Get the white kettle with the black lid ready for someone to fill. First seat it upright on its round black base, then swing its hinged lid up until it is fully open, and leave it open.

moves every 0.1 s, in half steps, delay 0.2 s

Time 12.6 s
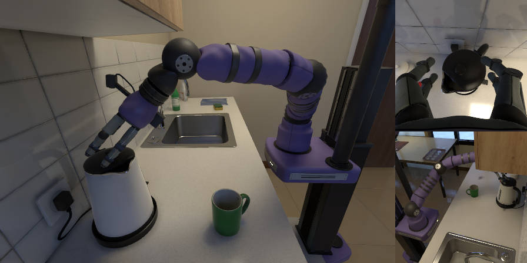C524 R446547344428569494493501600083t519446647i518545646m482565646r482440647e570518373

R492492500499468504500t500506500
R492494500499466504500t500504500e485460545
R493500499499468504500t500495500i500494500m500494501r500506501
R494512500500474503500t500505500i500479497m500476502r500523501
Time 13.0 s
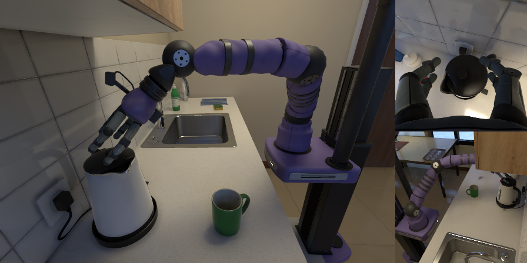C524 R444545343429566476468500595071t519456647i518543647m482565646r482440647e569509380

R497520497500482503500t500497500i500501500m500495500r500505500
R499522499m500495499r500505499e499504499
R500514500t500497500m500497499r500502499
Rm500490499r500503499
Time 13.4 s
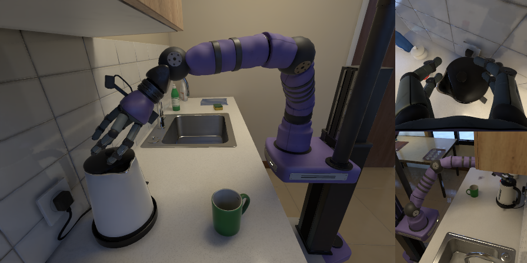C524 R443548342432564464453500588062t519456647i518534646m482552648r482452648e567507384

Rt500503500m500490500r500504500
Rt500504500m500496500r500504500
Rt500506500i500491500m500492500r500509500
Rt500517498i500475496m500476496r500526496
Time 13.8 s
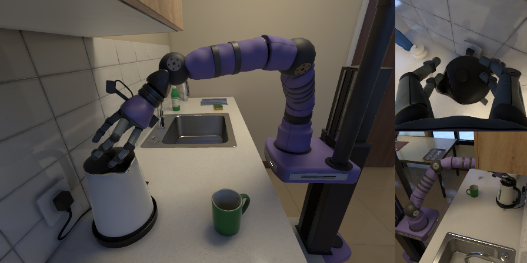C524 R443550342432564464453500588071t519455647i518542647m482544647r482454647e566508384

Rt500502500i500499500m500489500r500510500
Ri500507500m500491502r500509502
Rm500493502r500507502
Rm500491501r500508501
